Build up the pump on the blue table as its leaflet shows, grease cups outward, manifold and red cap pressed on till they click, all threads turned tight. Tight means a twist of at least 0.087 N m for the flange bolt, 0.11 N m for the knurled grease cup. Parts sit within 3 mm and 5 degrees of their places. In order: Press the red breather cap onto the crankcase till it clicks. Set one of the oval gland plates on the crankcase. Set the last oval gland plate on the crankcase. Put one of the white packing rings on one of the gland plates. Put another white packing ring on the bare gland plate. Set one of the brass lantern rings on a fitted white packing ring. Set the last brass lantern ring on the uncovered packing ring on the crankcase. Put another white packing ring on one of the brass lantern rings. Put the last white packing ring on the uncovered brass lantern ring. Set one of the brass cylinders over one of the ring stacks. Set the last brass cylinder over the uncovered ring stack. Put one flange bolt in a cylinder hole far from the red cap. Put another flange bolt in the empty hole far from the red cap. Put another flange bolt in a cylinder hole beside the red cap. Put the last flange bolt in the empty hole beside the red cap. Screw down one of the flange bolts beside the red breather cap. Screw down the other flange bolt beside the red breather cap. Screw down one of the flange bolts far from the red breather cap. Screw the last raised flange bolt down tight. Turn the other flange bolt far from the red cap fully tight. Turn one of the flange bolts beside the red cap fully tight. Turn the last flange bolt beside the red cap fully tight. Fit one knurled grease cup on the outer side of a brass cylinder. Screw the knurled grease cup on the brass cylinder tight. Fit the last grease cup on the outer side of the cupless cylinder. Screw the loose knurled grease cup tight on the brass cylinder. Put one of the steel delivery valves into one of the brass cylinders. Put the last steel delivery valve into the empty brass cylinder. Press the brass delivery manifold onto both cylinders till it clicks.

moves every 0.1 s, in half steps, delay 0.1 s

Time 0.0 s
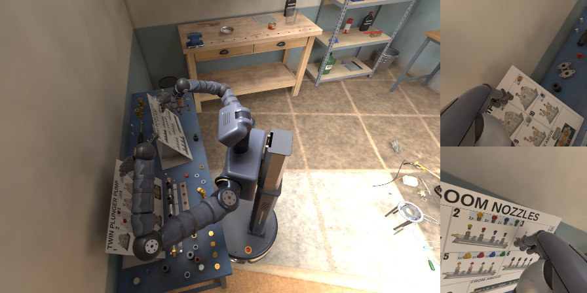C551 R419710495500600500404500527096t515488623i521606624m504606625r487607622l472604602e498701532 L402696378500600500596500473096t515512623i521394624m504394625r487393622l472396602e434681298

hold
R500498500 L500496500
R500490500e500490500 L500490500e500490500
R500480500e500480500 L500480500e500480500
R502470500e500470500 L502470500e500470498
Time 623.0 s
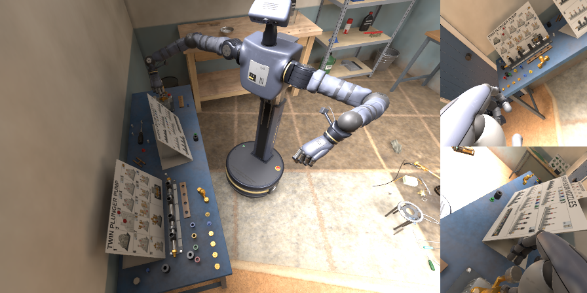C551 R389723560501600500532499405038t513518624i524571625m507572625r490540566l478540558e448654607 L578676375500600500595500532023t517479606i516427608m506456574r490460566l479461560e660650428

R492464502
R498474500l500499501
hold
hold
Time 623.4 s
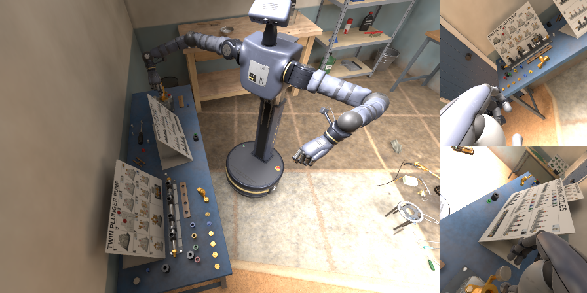C551 R388716560500600500532500405035t514522624i524571625m507572625r490540566l479539559e448652607 L578676375500600500595500532023t517479606i516427608m506456574r490460566l479461560e660650428

hold
hold
R500480500t501499500i500501500
R500456498500502500500
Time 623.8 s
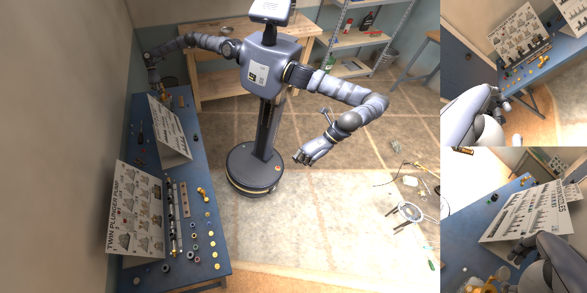C551 R388716560501600500532500405035t514522624i524571625m507572625r490540566l479539560e448652607 L578676375500600500595500532023t517479606i516427608m506456574r490460566l479461560e660650428

R495428487500514500500
R492414469500528500500
R482414442500548500500
R476428423500564500500
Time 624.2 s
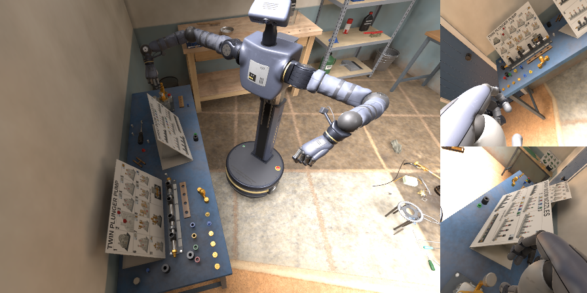C551 R386701556500600500518500402036t515521624i524572625m507572625r490540566l479539560e450643609 L578676375500600500595500532023t517479606i516427608m506456574r490460566l479461560e660650428

R472442416500572500500
R474454415500572502500
R481466426498562502500e494500493
R487474439498554502500e494474489
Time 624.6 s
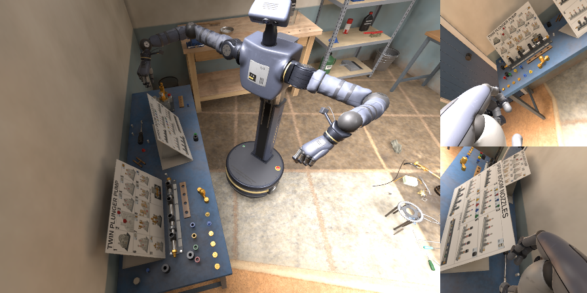C551 R381689538500600501468501405036t515521624i524572625m507572625r490540566l479539560e449641608 L578676375500600500595500532023t517479606i516427608m506456574r490460566l479461560e660650428

R493480444498550500500e494436481
R497482437498554502500e493404465
R502484430500560502500e492384442
R509488427500562500500e494378420
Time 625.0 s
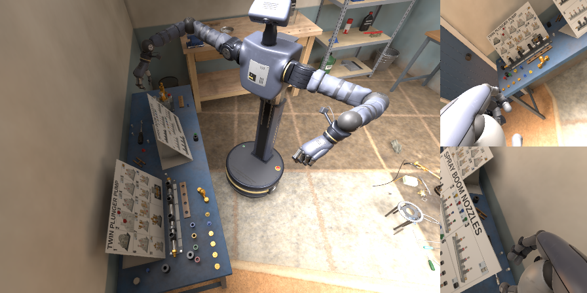C551 R380685526500600500434500425036t515521624i524572625m507572625r490540566l479539560e448622601 L578676375500600500595500532023t517479606i516427608m506456574r490460566l479461560e660650428

R516494427498560500500
R516498431498558500500
R516500438498554500500
R515500446498550500500e496462413
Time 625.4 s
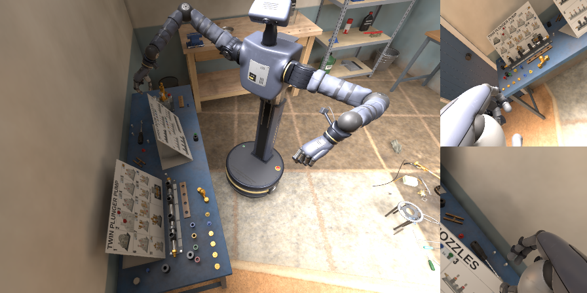C551 R383684511500600500409500459036t515521624i524572625m507572625r490540566l479539560e447602579 L578676375500600500595500532023t517479606i516427608m506456574r490460566l479461560e660650428

R513500454500542500500e491488438
R511500465500532500500e487502458
R507500474498524500500e490504471
R503500485498516500500e494504481
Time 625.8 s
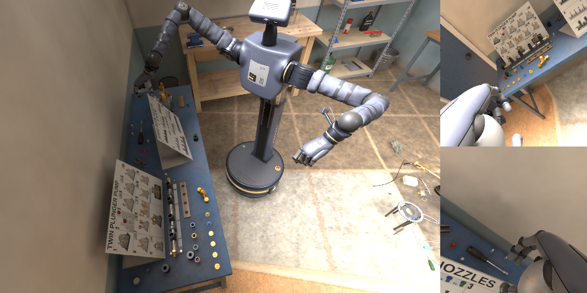C551 R386684501500600500401500486036t515521624i524572625m507572625r490540566l479539560e445600568 L578676375500600500595500532023t517479606i516427608m506456574r490460566l479461560e660650428

Re496504493
hold
hold
hold
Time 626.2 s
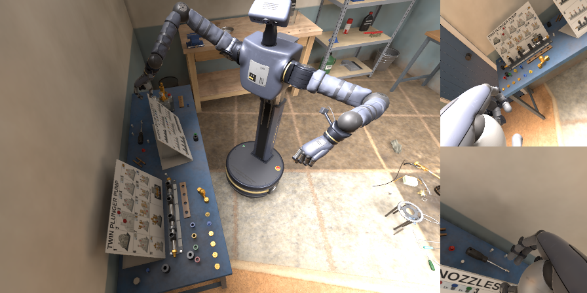C551 R386684500500600500400500491036t515521624i524572625m507572625r490540566l479539560e445601568 L578676375500600500595500532023t517479606i516427608m506456574r490460566l479461560e660650428

R500500500
B500500503
B499500513
B498500530
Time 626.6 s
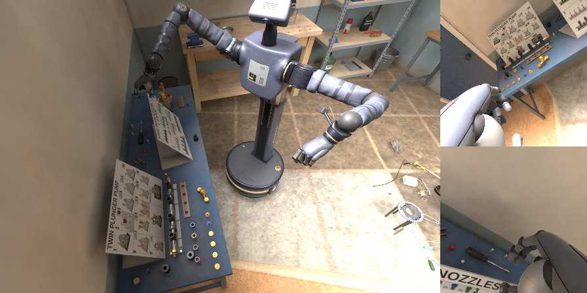C551 R386684499500600500400500490036t515521624i524572625m507572625r490540566l479539560e444601566 L579676375500600500595500532023t517479606i516427608m506456574r490460566l479461560e662650430

R504500497 L504500499 B498500547
B497500559
R503498495 L506502499 B496500566
R502498498 L504500501 B496500567
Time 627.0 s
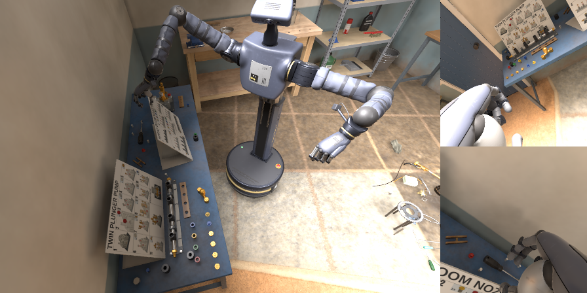C551 R393684474500600500403500476036t515521624i524572625m507572625r490540566l479539560e441601547 L602676379500600500589500546023t517479606i516427608m506456574r490460566l479461560e678650448

B497500562
B498500551
B499500537
R496502503 L496500499 B499500520
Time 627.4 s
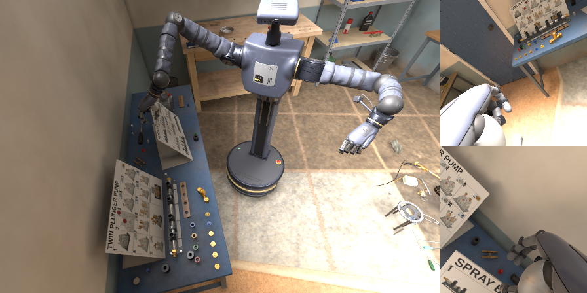C551 R406684446500600500409500460036t515521624i524572625m507572625r490540566l479539560e441601528 L629676389499600500580500560023t517479606i516427608m506456574r490460566l479461560e690650467

L496500499 B504500509
R497500505 L494500499 B515500510
L495500497 B529500520
R496506489 B542501533
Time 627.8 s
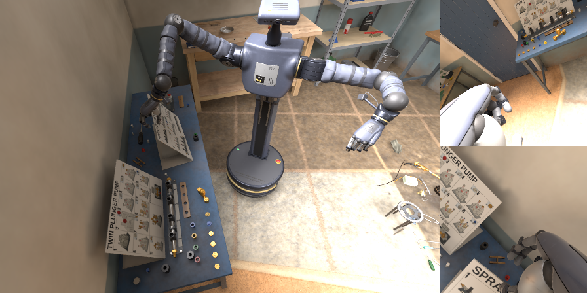C551 R408683440500600499410499457036t515521624i524572625m507572625r490540566l479539560e438601519 L631675389499600499578501563023t517479606i516427608m506456574r490460566l479461560e689650465

R499506484 L501506487 B552502541
R503504487 B559503545
B562503546
R502498502 B560503544
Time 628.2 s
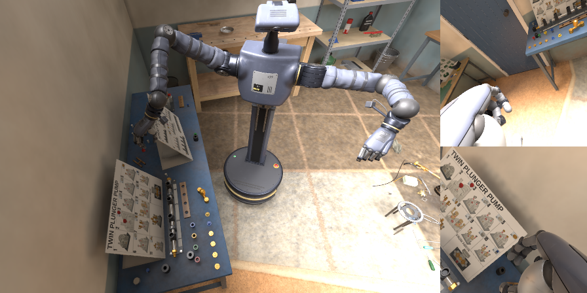C551 R411684399500600500415500447036t515521624i524572625m507572625r490540566l479539560e433601481 L639676374500600500570500571023t517479606i516427608m506456574r490460566l479461560e688650459

B554503539
B545502532
B534502523
R500496508 L499498506 B520501513
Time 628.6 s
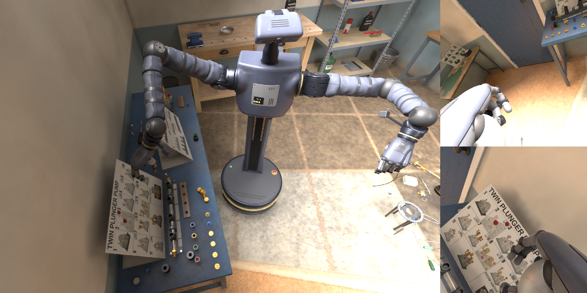C551 R419684362500600500422500438036t515521624i524572625m507572625r490540566l479539560e431601449 L648676362500600500562500578023t517479606i516427608m506456574r490460566l479461560e688650453

R498496511 B509501504
B509501498
R498496509 B520501498
B532501498
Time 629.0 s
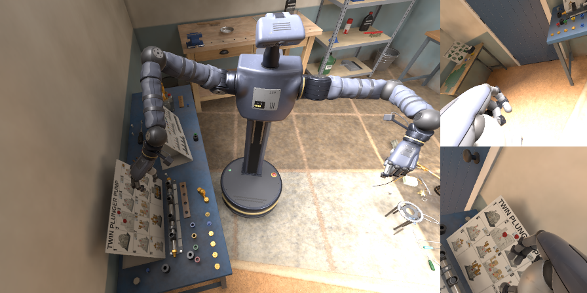C551 R420683356500600499423499436036t515521624i524572625m507572625r490540566l479539560e431601443 L650676361500600499561501579023t517479606i516427608m506456574r490460566l479461560e687650448

B543501497
B552500497
L499502494 B559500497
B564500499
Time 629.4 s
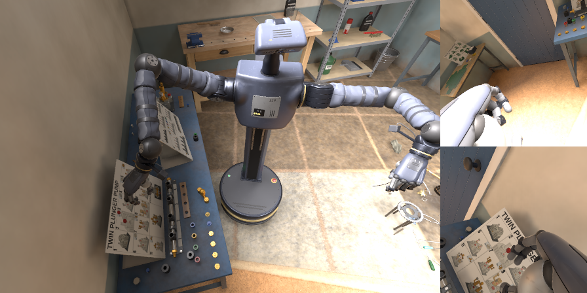C551 R417684336500600500423500437036t515521624i524572625m507572625r490540566l479539560e427601422 L646676339500600500561500579023t517479606i516427608m506456574r490460566l479461560e684650427

B567501500
B567500499
B565500498
B562500499
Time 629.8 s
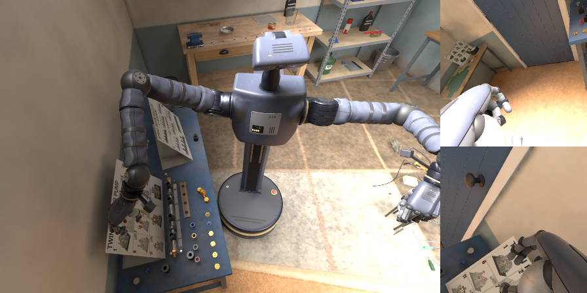C551 R412684309500600500422500437036t515521624i524572625m507572625r490540566l479539560e423601395 L641676312500600500561500579023t517479606i516427608m506456574r490460566l479461560e679650399

B556500501
B547500500
B537500499
B527500499
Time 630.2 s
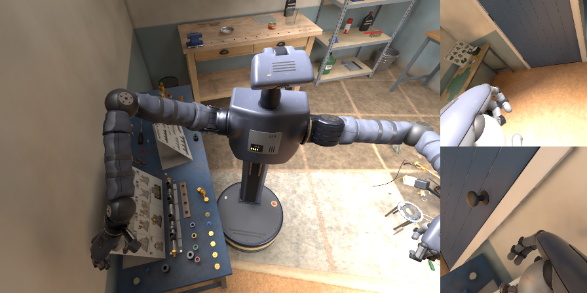C551 R408684286500600500423500437036t515521624i524572625m507572625r490540566l479539560e419601374 L638676289500600500561500579023t517479606i516427608m506456574r490460566l479461560e676650378

B516500500
hold
hold
hold
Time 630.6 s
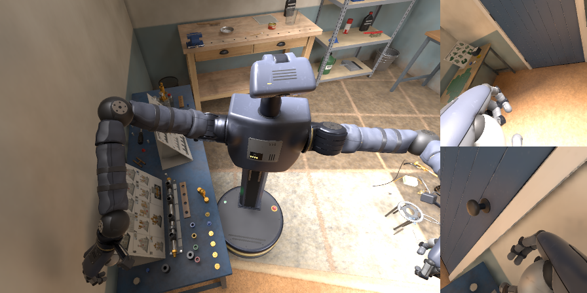C551 R407684281500600500422500437036t515521624i524572625m507572625r490540566l479539560e419601371 L636676283500600500561500579023t517479606i516427608m506456574r490460566l479461560e675650374

hold
hold
hold
hold
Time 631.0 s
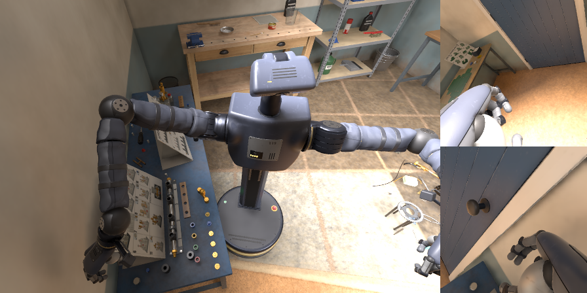C551 R407684281500600500422500437036t515521624i524572625m507572625r490540566l479539560e419601370 L637676284500600500561500579023t517479606i516427608m506456574r490460566l479461560e675650374

hold
R516488507500498500500e492504510
R537480511500494500500e488506521
R569480518500486500500e496494521
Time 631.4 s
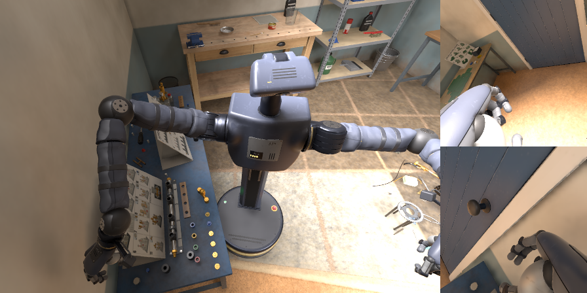C551 R410682282500600500423500436036t515521624i524572625m507572625r490540566l479539560e417601372 L637676284500600500561500579023t517479606i516427608m506456574r490460566l479461560e675650374

R599486526500480500500e508482517
R619490531500478500500e508484511
R621492532500478500500e501498504
R610494530500480500500e504494499
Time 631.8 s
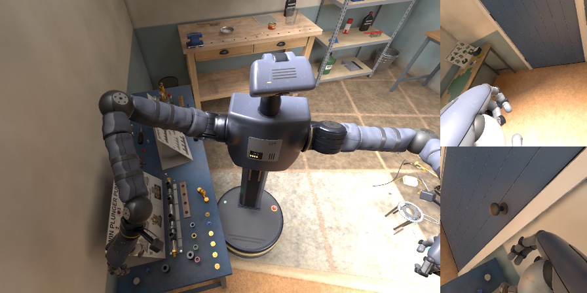C551 R431680287500600499433499426036t515521624i524572625m507572625r490540566l479539560e418599375 L637676284500600500561500579023t517479606i516427608m506456574r490460566l479461560e675650374

R595496527502482498500e511488494
R578496521502484498500e504500489
R563496518500488500500e498506490
R546498513500490500500
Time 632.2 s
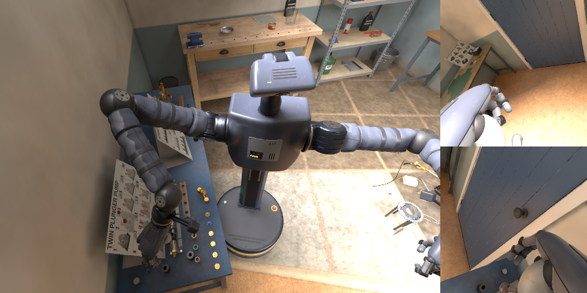C551 R450678293500600499443499418036t515521624i524572625m507572625r490540566l479539560e420598373 L637676284500600500561500579023t517479606i516427608m506456574r490460566l479461560e675650374

R532500508
R517500505502496498500
hold
hold
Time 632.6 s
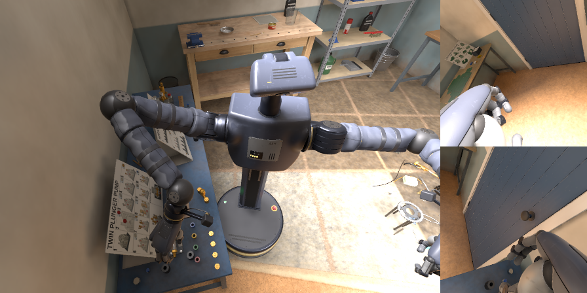C551 R456678294500600500446500416036t515521624i524572625m507572625r490540566l479539560e420598372 L637676284500600500561500579023t517479606i516427608m506456574r490460566l479461560e675650374

hold
hold
hold
R498498500
R490498502498500502500
